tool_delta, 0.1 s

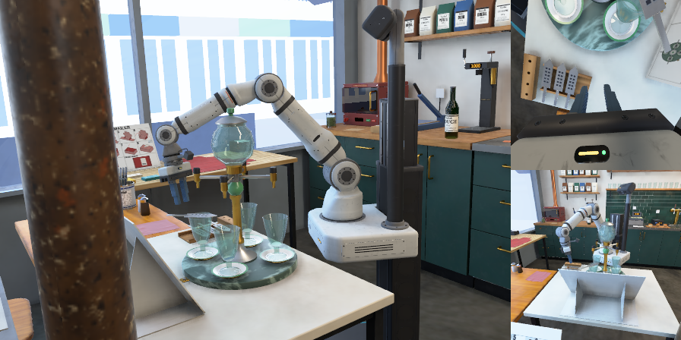R -270 394 1499, 15 98 -11, -58 0 -82, 30. Base. Camera 557, -1 20 98, 100 5 0

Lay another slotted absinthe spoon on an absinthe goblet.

R463456525498499515500 B500500500
